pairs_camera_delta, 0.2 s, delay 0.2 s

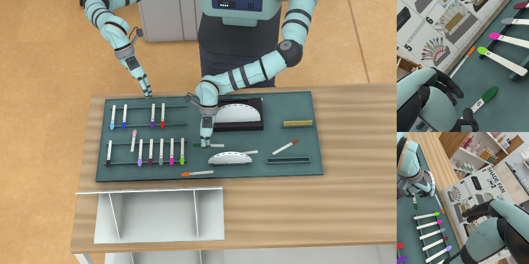R -186 -153 1760, 6 57 82, 51 69 -52, 81, tips 13 -10 103, 20 89 104, 5 90 105. L 27 36 1897, 6 58 81, 6 -82 58, 10, tips 14 -23 91, 14 -56 91, 5 -36 63. Base. Camera 1605, -6 -57 -82

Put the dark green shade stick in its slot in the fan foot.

R: position x=+0 y=+0 z=+0 thumb thumb_x=+0 thumb_y=+0 thumb_z=+0 index index_x=+0 index_y=+0 index_z=+0 middle middle_x=+0 middle_y=+0 middle_z=+0 | L: position x=+2 y=+2 z=+2 grip=+1 thumb thumb_x=+0 thumb_y=+1 thumb_z=+0 index index_x=+0 index_y=+1 index_z=+0 middle middle_x=+0 middle_y=+0 middle_z=+0 | base forward=+0 left=+0 turn_left=+0.0
